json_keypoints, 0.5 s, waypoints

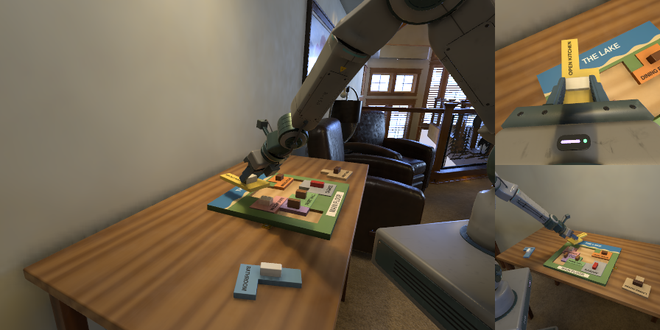R 464 436 97, 63 33 -70, 48 -88 1, 43. Camera -272 588 347, 94 -18 -27, -19 -98 1
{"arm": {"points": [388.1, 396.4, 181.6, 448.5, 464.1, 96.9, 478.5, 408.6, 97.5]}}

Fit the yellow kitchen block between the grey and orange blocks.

{"arm": {"points": [409.8, 368.2, 181.1, 498.3, 382.9, 97.2, 492.2, 331.3, 97.9]}}
